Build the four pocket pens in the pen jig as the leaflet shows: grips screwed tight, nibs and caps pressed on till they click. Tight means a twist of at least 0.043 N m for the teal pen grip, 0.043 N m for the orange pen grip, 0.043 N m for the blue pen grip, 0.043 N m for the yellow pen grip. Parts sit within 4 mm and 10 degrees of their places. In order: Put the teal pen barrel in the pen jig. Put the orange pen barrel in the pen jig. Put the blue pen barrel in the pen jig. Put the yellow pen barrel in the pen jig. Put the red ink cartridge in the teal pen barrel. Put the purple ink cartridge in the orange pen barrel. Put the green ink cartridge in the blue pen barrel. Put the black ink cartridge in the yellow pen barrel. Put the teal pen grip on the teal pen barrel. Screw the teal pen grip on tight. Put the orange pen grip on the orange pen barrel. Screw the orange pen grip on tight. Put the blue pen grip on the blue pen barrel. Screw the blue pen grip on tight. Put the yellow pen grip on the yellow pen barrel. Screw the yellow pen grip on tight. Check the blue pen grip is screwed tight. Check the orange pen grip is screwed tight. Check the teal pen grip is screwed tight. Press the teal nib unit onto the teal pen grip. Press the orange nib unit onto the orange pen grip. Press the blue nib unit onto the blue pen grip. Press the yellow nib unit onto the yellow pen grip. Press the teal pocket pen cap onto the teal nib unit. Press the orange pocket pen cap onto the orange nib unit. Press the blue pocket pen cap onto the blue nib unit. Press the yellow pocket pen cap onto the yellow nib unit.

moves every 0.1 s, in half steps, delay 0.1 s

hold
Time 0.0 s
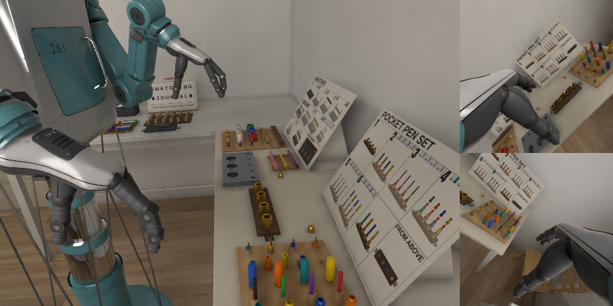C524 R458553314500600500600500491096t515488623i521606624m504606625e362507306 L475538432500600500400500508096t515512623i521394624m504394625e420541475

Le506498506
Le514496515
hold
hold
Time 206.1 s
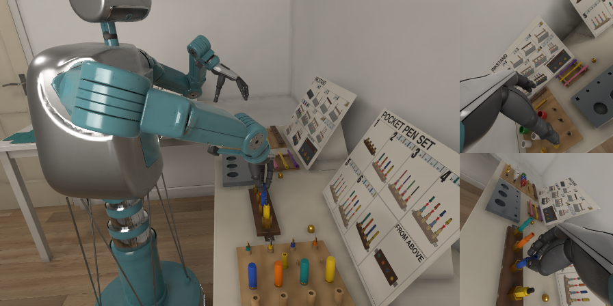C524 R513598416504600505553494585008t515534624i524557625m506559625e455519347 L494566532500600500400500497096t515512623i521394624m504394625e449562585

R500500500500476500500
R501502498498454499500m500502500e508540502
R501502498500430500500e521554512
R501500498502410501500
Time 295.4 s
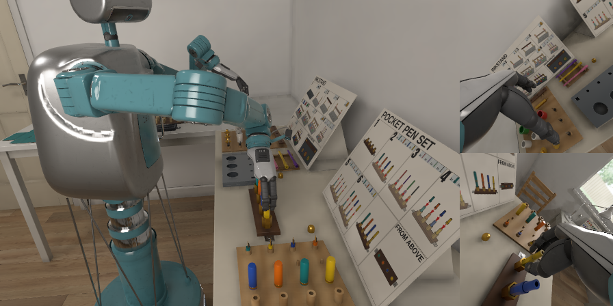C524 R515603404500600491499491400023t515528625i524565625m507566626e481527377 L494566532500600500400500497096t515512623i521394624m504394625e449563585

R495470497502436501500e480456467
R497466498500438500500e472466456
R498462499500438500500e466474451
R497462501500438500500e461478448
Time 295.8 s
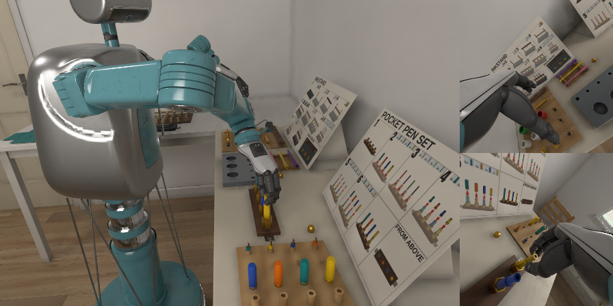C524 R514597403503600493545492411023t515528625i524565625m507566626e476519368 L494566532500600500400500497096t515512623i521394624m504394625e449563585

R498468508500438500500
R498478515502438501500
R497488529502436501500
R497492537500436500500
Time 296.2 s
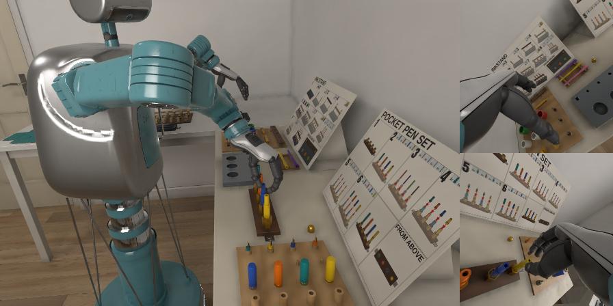C524 R514591406506600496581493441023t515528625i524565625m507566626e468516359 L494566532500600500400500497096t515512623i521394624m504394625e449563585

R497498542500438500500
R497504542500438500500
R497510533502438501500e471524470
R497516521502438501500e461536459
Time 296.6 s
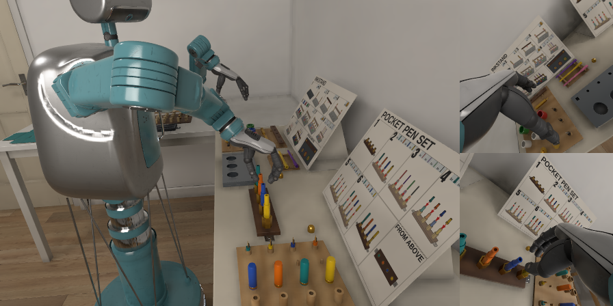C524 R513591415507600498599492485023t515528625i524565625m507566626e463518354 L494566532500600500400500497096t515512623i521394624m504394625e449562585

R499524509503436499500e456540461
R502530501503436499500e453540461
R500534496502438501500e461530471
R500534496502438501500e475518483
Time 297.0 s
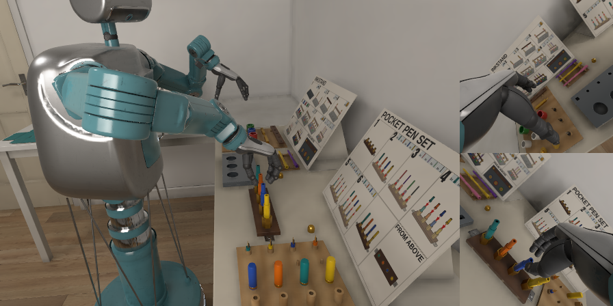C524 R513596417507600502594493532023t515528625i524565625m507566626e454525346 L494566532500600500400500497096t515512623i521394624m504394625e449563585

R501530498502436501500e490506494
R501526498502440501500e503486502
R501518498501464498500e511486509
R503510499t501504500i500498500m500497500e503498502
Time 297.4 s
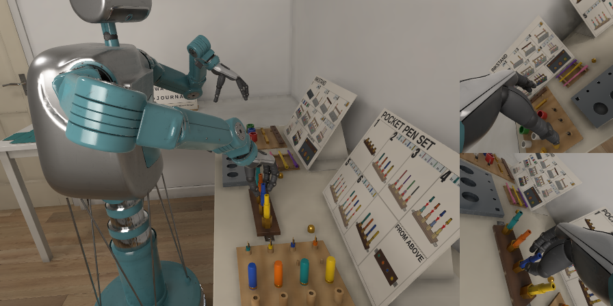C524 R513602417505600505572493569023t515528625i524565625m507566626e454524346 L494566532500600500400500497096t515512623i521394624m504394625e449563585

R500506500t501506500i500495500m500494500e502502501
R501504498500500500500t500506500
Rt500506500i500495500m500494500
R500500500t500506500i500495500m500494500
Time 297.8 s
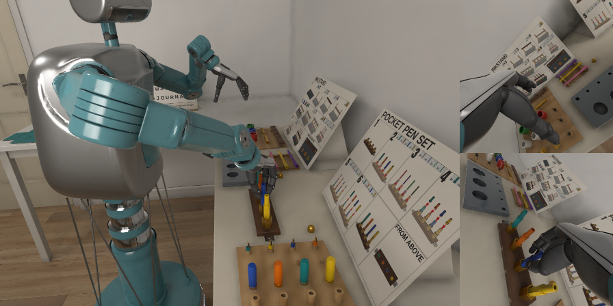C524 R513604417505600505570492571012t515534625i524561625m507561626e454524346 L494566532500600500400500497096t515512623i521394624m504394625e449562585

Rt500500499i500495500m500499499
Ri500495500
Rt500506498i500499499m500496498
Rt501512497i499499499m500494498
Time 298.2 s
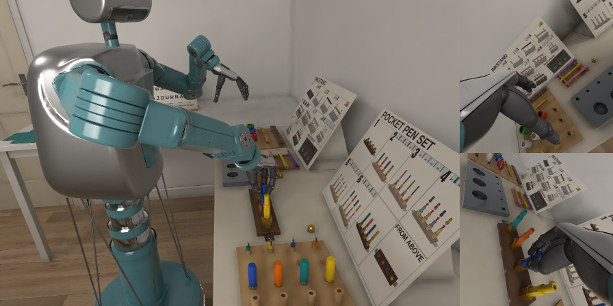C524 R513604417505600505570493571010t515533625i524556626m507560625e454524346 L494566532500600500400500497096t515512623i521394624m504394625e449562585

Rt501515497i499498499m499493498
Rt501513497i499496499m499493498
hold
Rm500492497
Rt500512496
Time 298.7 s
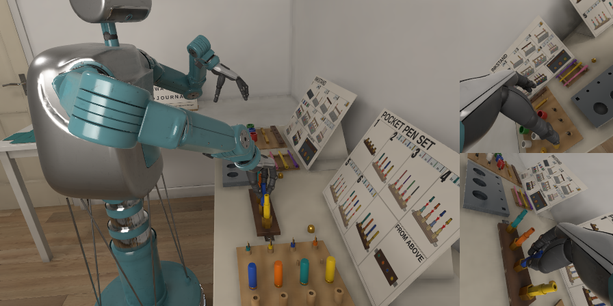C524 R513603417505600505570493571007t515536625i524557625m507559626e454524346 L494566532500600500400500497096t515512623i521394624m504394625e449562585

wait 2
R499502502499524502500t501515495i499495498m499491496
R498502503499550502500
R499502502500574500500t501516495i499495498m499490496e498552499
R502500501499590497500t501518494i499495498m500489495
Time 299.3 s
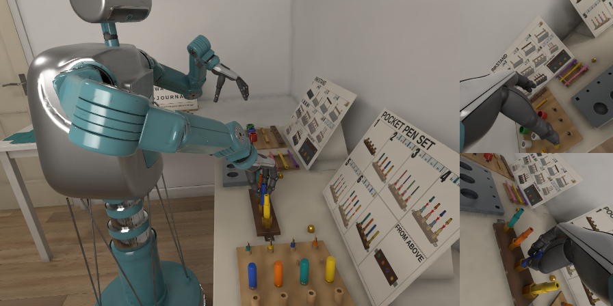C524 R513604417505600503585494552006t515536625i524555625m506560626e454531346 L494566532500600500400500497096t515512623i521394624m504394625e449562585

R502500501499598497500t502519493i499495498m500487494
R501500503501600498500t503520493i498494498m499487494e570522559
R502500501498600499500t505520493
R503500499497598501500t507520493i499496499m498485493
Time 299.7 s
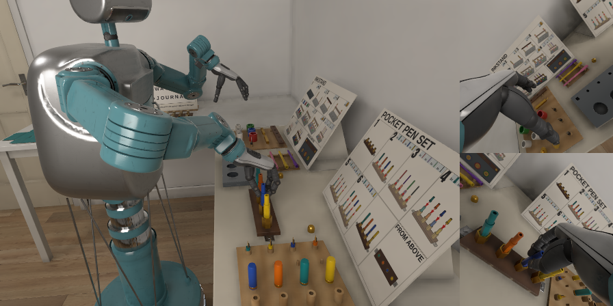C524 R513604418507600500598493483005t512537624i523553624m507562627e467537357 L494566532500600500400500497096t515512623i521394624m504394625e449562585

R503500499497598501500t506514495i500501500m499487494e568516586
R502502497497600501500t507515494m499485493e565488591
R500502496497600501500t505516494i500502500m499483492e558462591
R500500496497596501500t503518493i499500500e547452587
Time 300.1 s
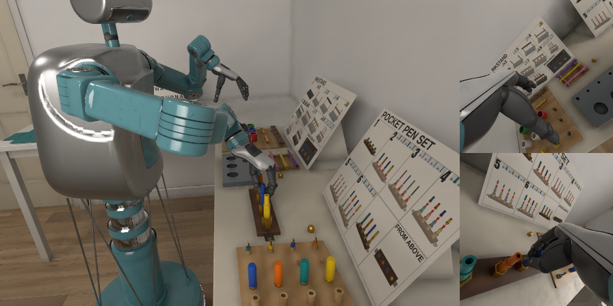C524 R513604418504600495561493421002t516539624i523551623m506562627e481536375 L494566532500600500400500497096t515512623i521394624m504394625e449562585

R499500495497582501500t500516494m500482492e533456572
R495500497499564502500e520464553
R495500497499536502500t498515495m499483493
Rt496512496i500498499m498483492
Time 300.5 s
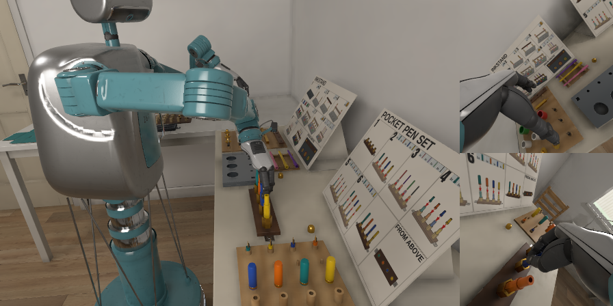C524 R514604418501600492511492401000t519542623i522551623m508561627e486528387 L494566532500600500400500497096t515512623i521394624m504394625e449562585

R491500499501502503500
hold
R493502500t495513494
hold
hold
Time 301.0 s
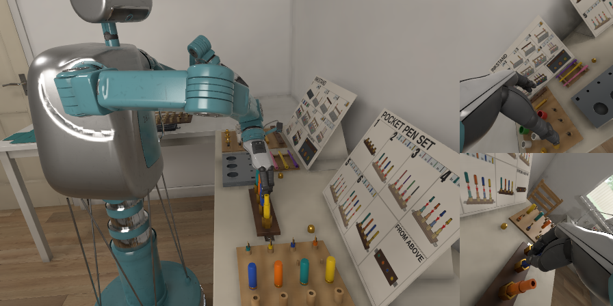C524 R514603417501600492509492401000t519541624i522550623m508561627e486528387 L494566532500600500400500497096t515512623i521394624m504394625e449562585

hold
hold
Rt495512496
hold
hold
Rt494513495
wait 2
R498498499500500500500
hold
R496500500
hold
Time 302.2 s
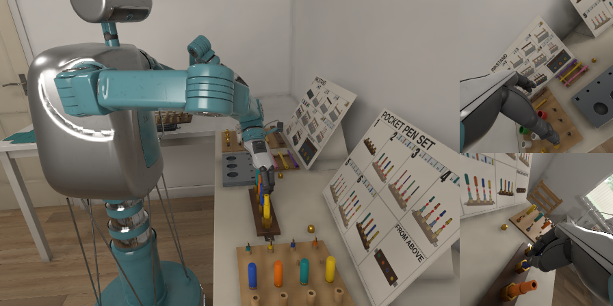C524 R515603417502600491508491401000t517540624i523551623m508560627e486528387 L494566532500600500400500497096t515512623i521394624m504394625e449562585

Rt496512495m497485492
Rt498506498i500499500m498493497
Rt501500500i500499500m501500500
Rt500499500i500501500m501501500
Rt500499500i500502500m501501500
Rt499499500i500503500m500501500
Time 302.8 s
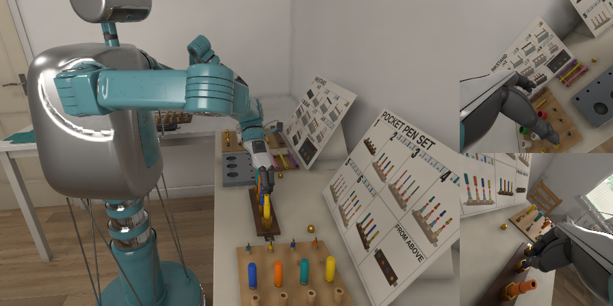C524 R515603417502600491508491401004t518538625i523551623m508563627e486528387 L494566532500600500400500497096t515512623i521394624m504394625e449562585

Rt499497499i500504500m500503499
Rt497489499i501511501m499506498
Rt497488499i501512502m499504498
Rt497491500m498501499
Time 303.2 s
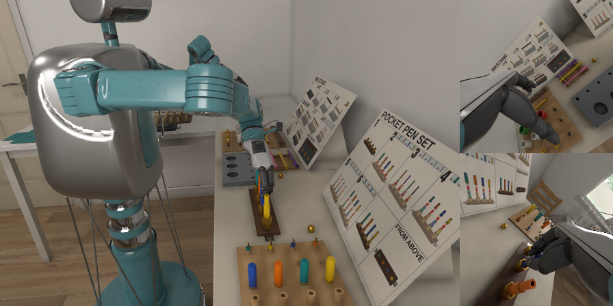C524 R514603417501600492509492401016t517532624i523559624m508567626e486528387 L494566532500600500400500497096t515512623i521394624m504394625e449562585

Rt499498501i500503501
Ri500501501
Rm500499500
Rt500501500
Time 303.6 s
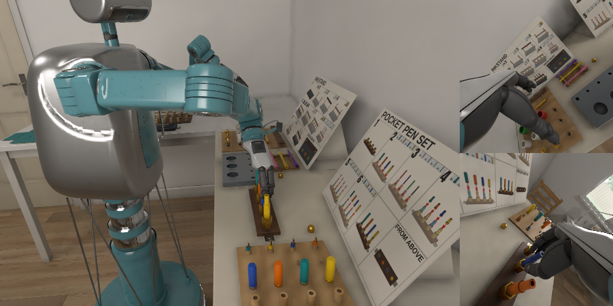C524 R514603417501600492509492401024t515527625i524566626m506567625e486528387 L494566532500600500400500497096t515512623i521394624m504394625e449562585

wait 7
R496502500
R491502499501498503500e501490503
R491502499e501484505
R496502500500500500500e501486505
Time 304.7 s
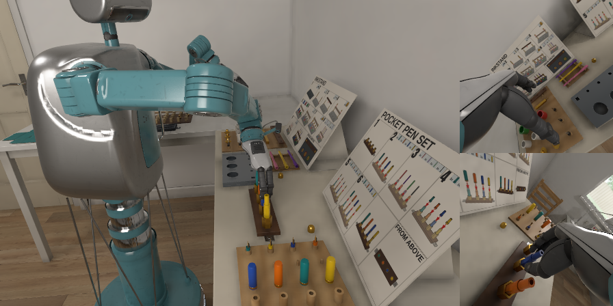C524 R513604417500600492510492401023t515528625i524566626m507566625e486527387 L494566532500600500400500497096t515512623i521394624m504394625e449562585

hold
R499500502
hold
Rt500506500i500494500m500495500
hold
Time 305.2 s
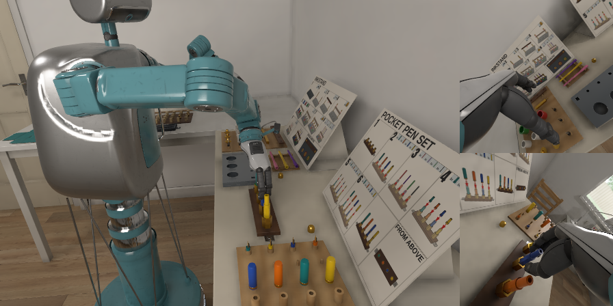C524 R513604417500600492509492401023t515528625i524565626m507566625e486526388 L494566532500600500400500497096t515512623i521394624m504394625e449562585

Rt500505500i500493500m500495500
Rt500505500i500493500m500495500
Rt500505500i500499499m500495500
R500500500t500500499m500495500
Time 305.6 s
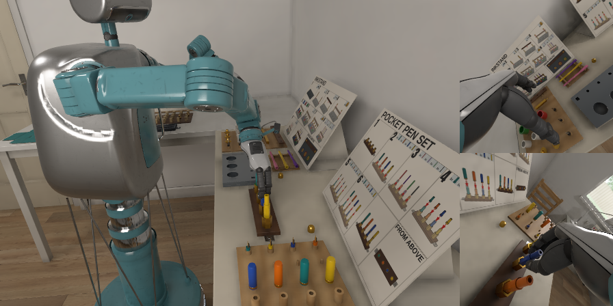C524 R513604417500600492509492401011t515534625i524559627m507559625e486526388 L494566532500600500400500497096t515512623i521394624m504394625e449562585

Rm500495500
Rm500494500
Rt501507498i499497499m500498498
Rt502517496i499493498m499496497
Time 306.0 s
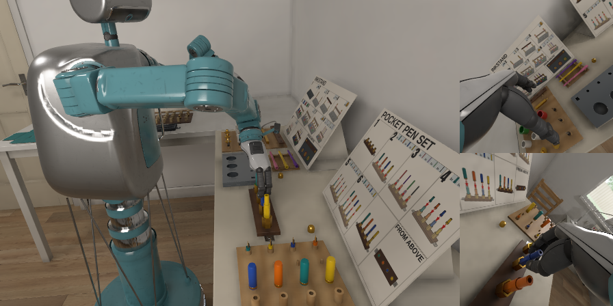C524 R513604417500600492509492401009t515533624i524560625m507554626e486526388 L494566532500600500400500497096t515512623i521394624m504394625e449562585

Rt502521494i498490497m499494496
Rt502517494
Ri498487496
Rt503515494i498486495
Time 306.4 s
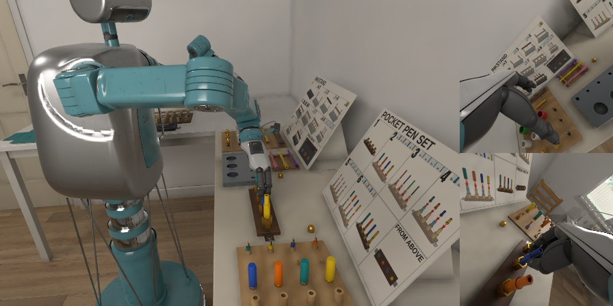C524 R512604417500600492509492401003t514539623i524561626m506551623e486526388 L494566532500600500400500497096t515512623i521394624m504394625e449562585

Rm500498499
Rt503517494i496485495m500498499
Rt503520492i496484494m500497498
Rt504522491i496483494m500496498
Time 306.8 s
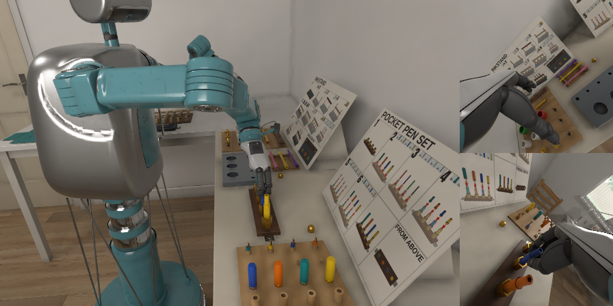C524 R512604417500600492509492401002t514538623i524561626m506550623e486526388 L494566532500600500400500497096t515512623i521394624m504394625e449562585

Ri497483493
R501500498500512500500t505523491i497482493
R503500499500532500500e504498516
R503500499500554500500e507498527
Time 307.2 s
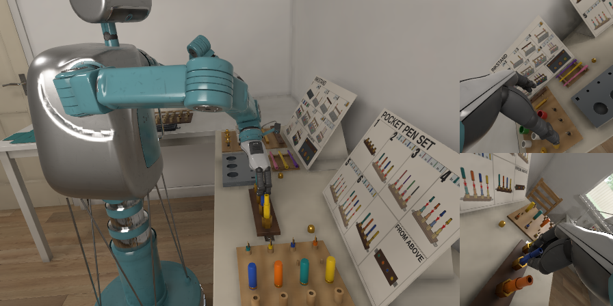C524 R512604417500600492502492400001t514539624i525560626m506549623e486526389 L494566532500600500400500497096t515512623i521394624m504394625e449562585

R504500498500574500500
R502500497499584502500t507522490i495482492m500498499e508508530
R502500497499588502500
R502500497498580499500
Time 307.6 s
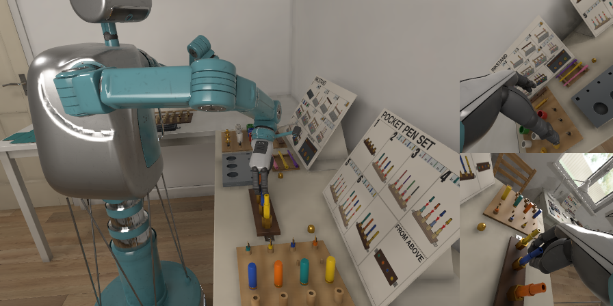C524 R513604418495600493450492414000t510541623i527559625m506549622e488528395 L494566532500600500400500497096t515512623i521394624m504394625e449562585

R500500496499566502500t512520491i494483493
R499498497499544502500t509520492i495487496m499494497
R499500497500522500500
hold
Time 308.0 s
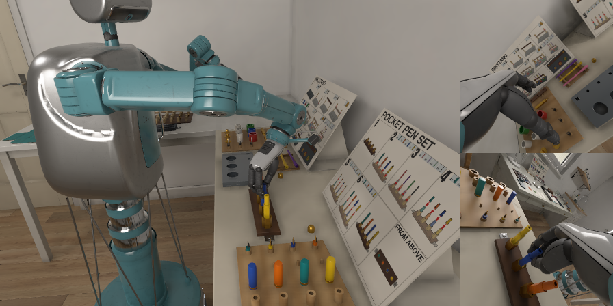C524 R513604417492600495419491441000t509543622i525557625m506550623e488531394 L494566532500600500400500497096t515512623i521394624m504394625e449562585

Rt509520491i497487495m499491495
R504500498i497487495m499490495
hold
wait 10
R500500500500500500500
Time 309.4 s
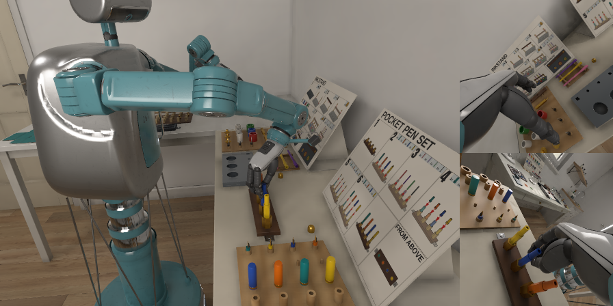C524 R512604417492600496419491443000t509543622i524557626m505552625e488531394 L494566532500600500400500497096t515512623i521394624m504394625e449562585

hold
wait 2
R500500500
hold
hold
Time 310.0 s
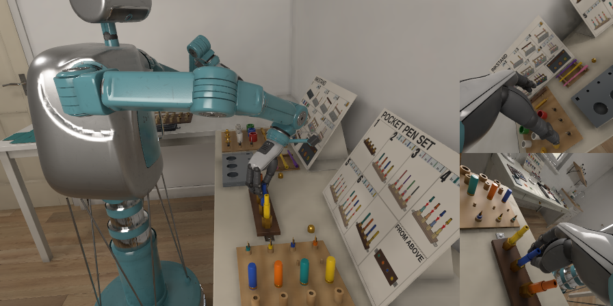C524 R512604418492600495419491443000t510544622i524556625m505552625e487531394 L494566532500600500400500497096t515512623i521394624m504394625e449562585

Rt508519491m500489494
Rt508517491m500490494
Rt507508495i498494497m500497497
Rt505492501i500504500m500508500
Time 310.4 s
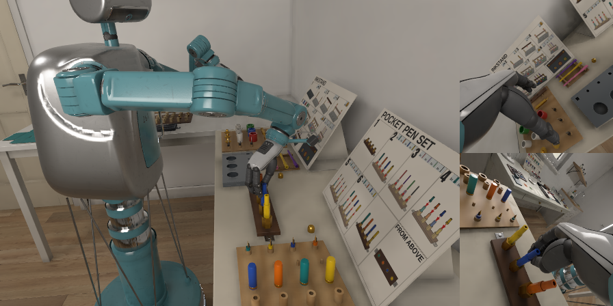C524 R512604418492600495419491443000t511545621i524555625m506553625e487531394 L494566532500600500400500497096t515512623i521394624m504394625e449562585

Rt505482502i501510500m500514501
Rt505481503i500510501m500513502
Rt505483503
Rt502494501m500502500
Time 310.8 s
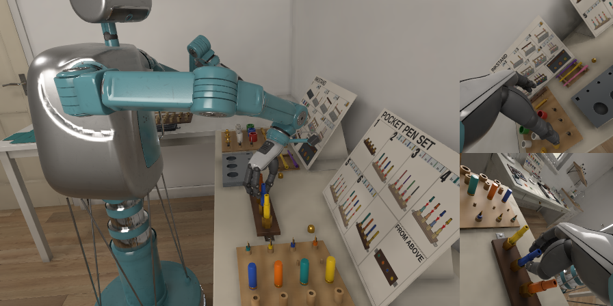C524 R512604418492600496419491443025t516526624i524566626m506567626e488531394 L494566532500600500400500497096t515512623i521394624m504394625e449562585

R500500500t500500501
Rt499503500
Rt499503500
hold
Rm501499499
hold
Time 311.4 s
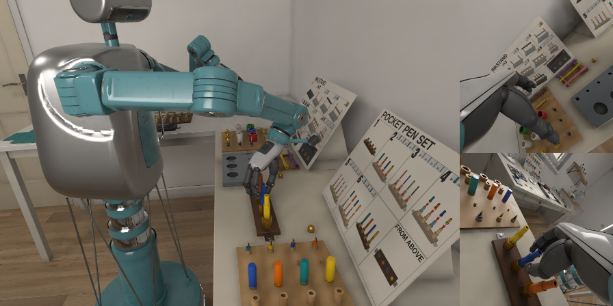C524 R512604418492600496419491443023t516528624i523566626m507566625e487531394 L494566532500600500400500497096t515512623i521394624m504394625e449562585

hold
Rt500501500
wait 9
R506500497499500497500
R510498494t499502500i500496499m500498500
R510496494t499504500i500494499m500496500
R509496496
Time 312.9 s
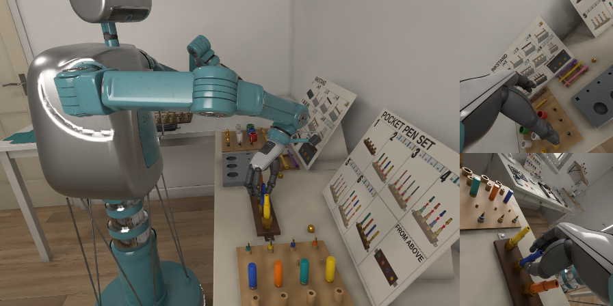C524 R514603417493600495419492443021t515529624i523564625m507565625e488531394 L494566532500600500400500497096t515512623i521394624m504394625e449562585

Rt500504500i500496500m500496500
Rt500504500i500497500m500496500
R500502500i500497500m500496500
Rt500504500i500496500m500501500
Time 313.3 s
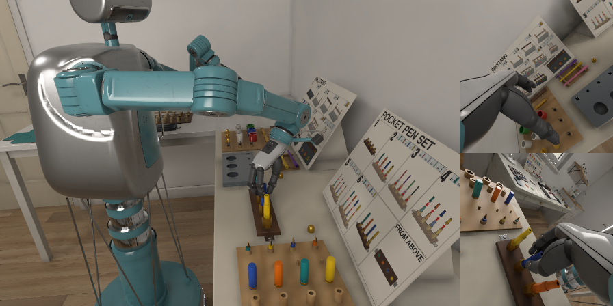C524 R515603416493600495419492443011t515533624i523559625m507561625e488531395 L494566532500600500400500497096t515512623i521394624m504394625e449562585

R500502500t500499500
Ri500496500
Rt500503500i500500499m500498500
Rt501509498i500498499m500496499
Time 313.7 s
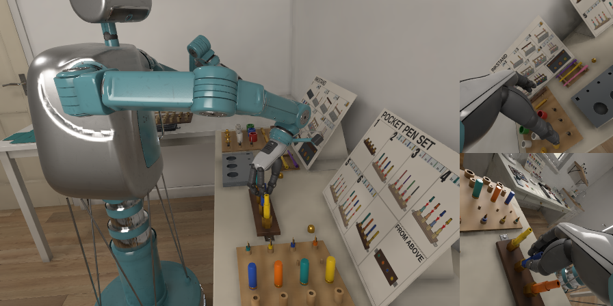C524 R515603416493600495419492443011t515533624i524555625m507562625e488531395 L494566532500600500400500497096t515512623i521394624m504394625e449562585

Rt501511497i499498499m499495498
Rt501509497i499497499
Rt500506498m500495498
Rt500507498i500497499m500494498
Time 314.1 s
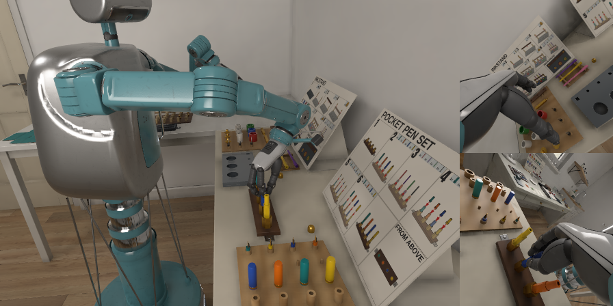C524 R515603416493600495419492443006t516537624i523555624m506562625e488531395 L494566532500600500400500497096t515512623i521394624m504394625e449562585

Rt500509497i500497499m500493497
R496500502t500513495i499495498m499491496
R495500504500504500500t500514495
R496500502500522500500m500490496
